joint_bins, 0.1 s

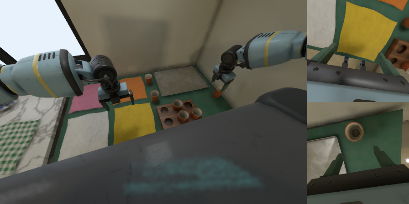R joints -43 120 22 88 98 -59 108, 444 -552 140, -1 -20 -98, -100 -1 1, 81. L joints 107 21 -101 101 -88 80 -100, 429 52 189, 0 0 -100, 0 -100 0, 110. Torso joints 493. Base. Camera 116 -21 606, 56 -17 -81, -29 -96 0

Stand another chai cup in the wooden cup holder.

123 127 129 120 130 130 123 189 128 128 128 128 128 128 128 255 128 128 128 128
